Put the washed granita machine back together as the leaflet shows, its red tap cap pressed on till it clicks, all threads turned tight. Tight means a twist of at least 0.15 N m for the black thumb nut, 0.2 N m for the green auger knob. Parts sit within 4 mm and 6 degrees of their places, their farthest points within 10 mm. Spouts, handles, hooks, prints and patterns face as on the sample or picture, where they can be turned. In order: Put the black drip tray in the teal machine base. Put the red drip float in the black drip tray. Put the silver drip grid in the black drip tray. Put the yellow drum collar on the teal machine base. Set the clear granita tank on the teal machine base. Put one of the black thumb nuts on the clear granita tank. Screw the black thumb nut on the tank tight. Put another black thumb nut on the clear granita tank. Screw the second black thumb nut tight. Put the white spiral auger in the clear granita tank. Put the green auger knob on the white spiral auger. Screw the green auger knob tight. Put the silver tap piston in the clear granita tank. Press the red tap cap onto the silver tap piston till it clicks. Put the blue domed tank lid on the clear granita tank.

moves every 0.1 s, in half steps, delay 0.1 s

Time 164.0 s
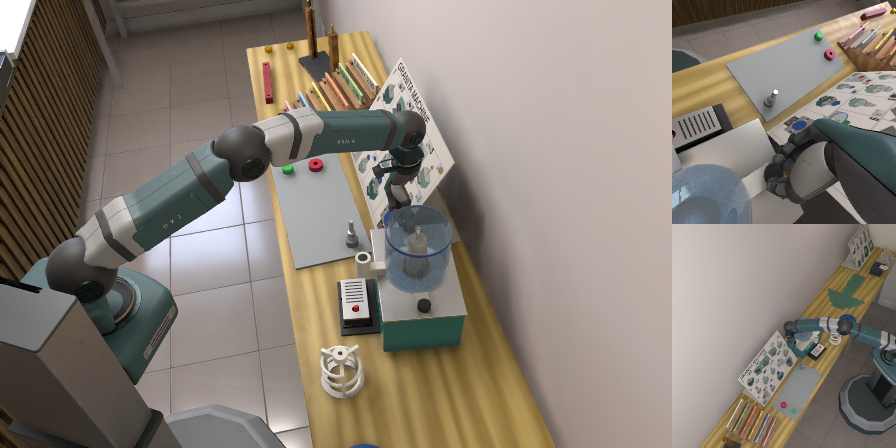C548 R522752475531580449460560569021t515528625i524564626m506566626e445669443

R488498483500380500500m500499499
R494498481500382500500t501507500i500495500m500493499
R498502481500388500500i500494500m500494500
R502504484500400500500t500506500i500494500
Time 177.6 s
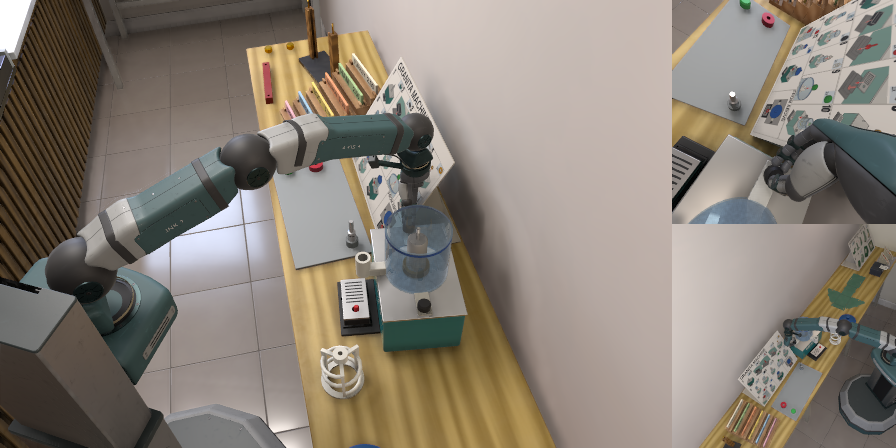C548 R523752476496582443514557581011t514533624i524558626m507560626e448674442

R495500498497458503500t500499500i500501500m500501500
R490498498494426507500t500497500i499503500m500504500
R485498495494400507500t499494500i500505500m500506500
R483500492495386504500t499493500i500507499m500507499
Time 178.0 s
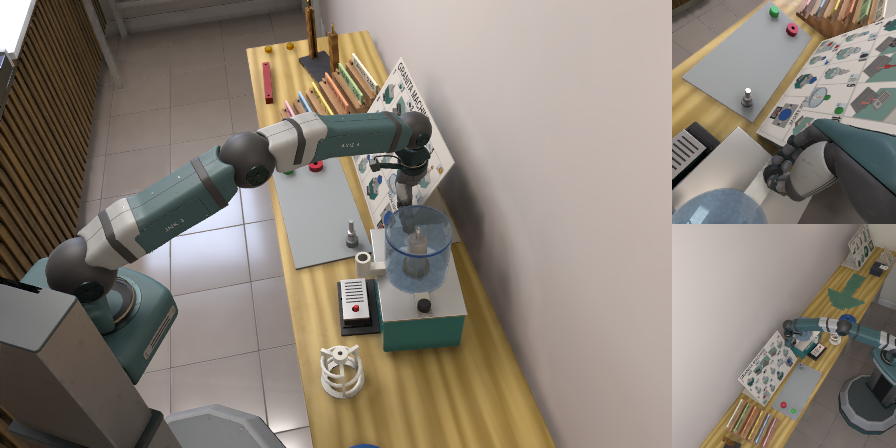C548 R523752476510580442491559580014t515532624i524560626m507561627e447673443

R482500488499380503500t500497500i500507499m500504499
R485498485498380501500i500504499m500501499
R488498483500380500500i500501500
R494498481500382500500t501507500i500496500m500494500
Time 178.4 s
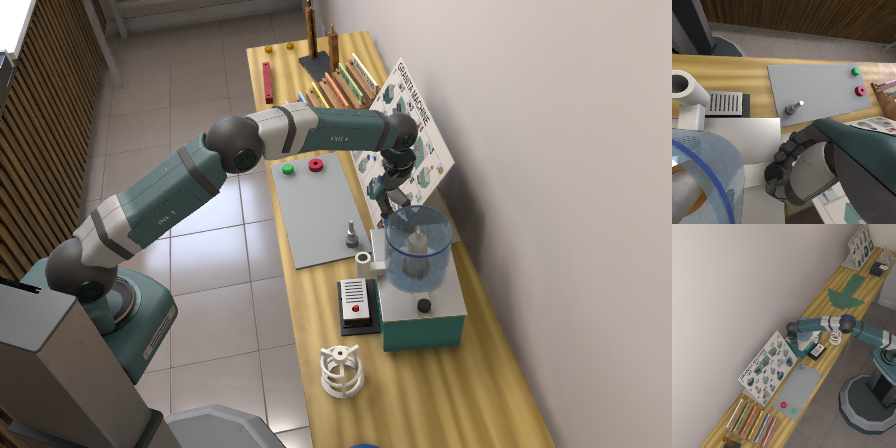C548 R521752474553580472430560538026t515527624i524568625m507567626e442660441

R496502480500388500500t500506500
R499504483498402501500i500495500m500494500
R501504491498442501500t500505500i500495500m500494500
R502502499500488500500t500500499m500494500
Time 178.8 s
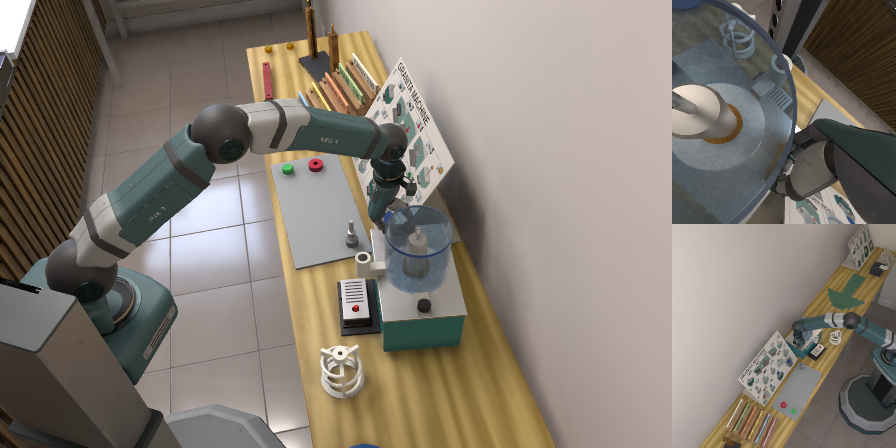C548 R521752472559580515423561481016t515532625i524563625m507561626e440654438

R499502509500536500500i500495500m500500499
R500502515500574500500t500500499i500495500
R503502518500600500500i500495500
R506502519500612500500t500502499i500499499m499497499
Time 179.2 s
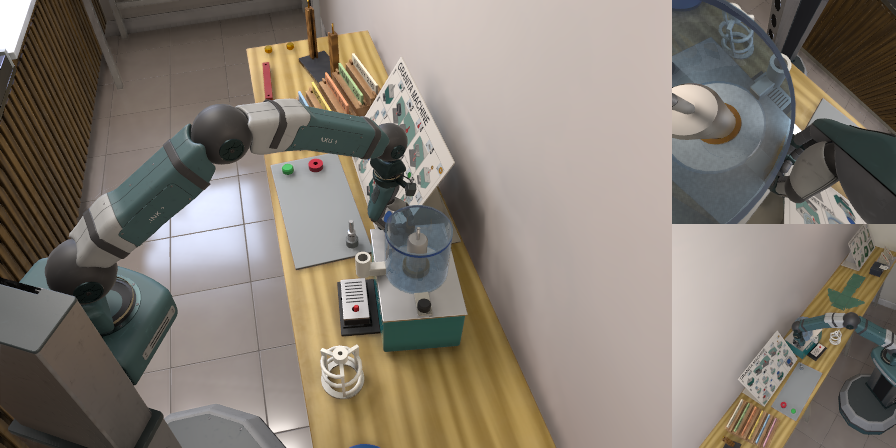C548 R520752473560580496421560506013t515531624i524558626m507561625e441657440

R510502519500618500500t501506499i499498499m499494499
R514502518500620500500
R517500514502620499500
R519500509503618497500m500496498
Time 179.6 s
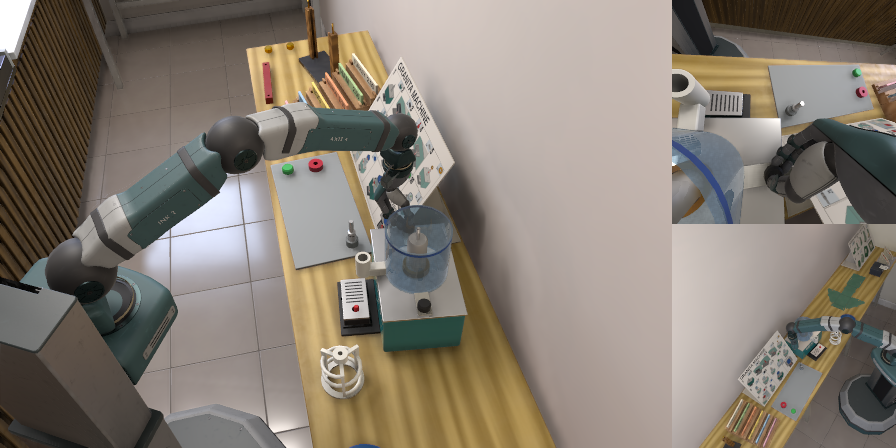C548 R521752475542580456445560558012t515532624i524558625m506560626e444666443

R519500503506612493500i499497499
R517500499509600492500t500506499m500495498
R510500498508562492500t500505499m500496498
R504500498503524497500
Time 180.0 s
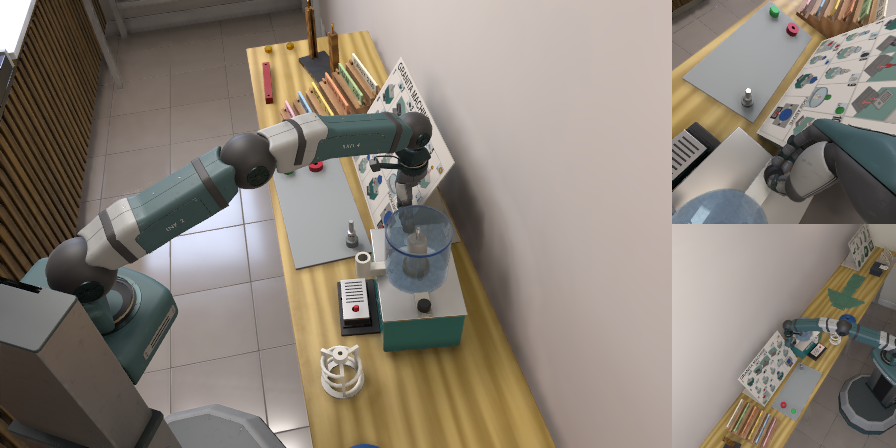C548 R523752476502581442505558581011t515533624i524558625m506560626e448674443

hold
R502502499m500494497
hold
hold
R500502500500496500500t501504499i500498499m499496498
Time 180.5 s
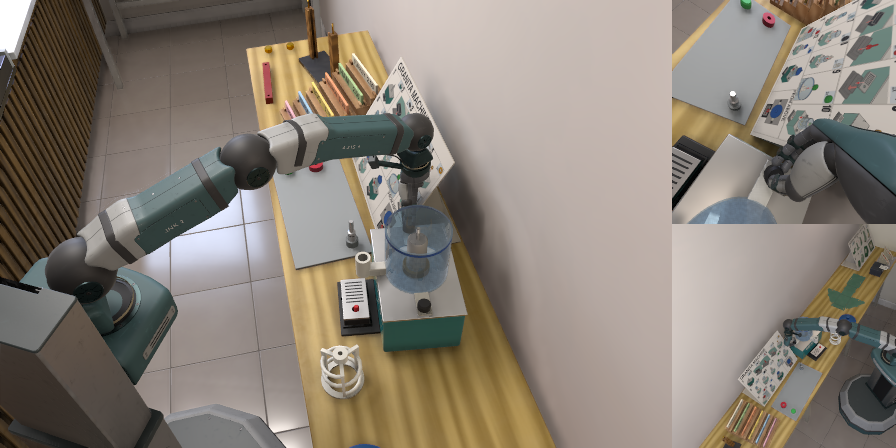C548 R523752476496582443514557581012t515533624i524558625m507560626e448674442

R499500498500488500500t500501500i500499500m500499500
R496500500497458503500t500499500i500501500m500501500
R489498500494426507500t500496500i500503500m500503500
R485498495494400507500t499494500i500505500m500505500
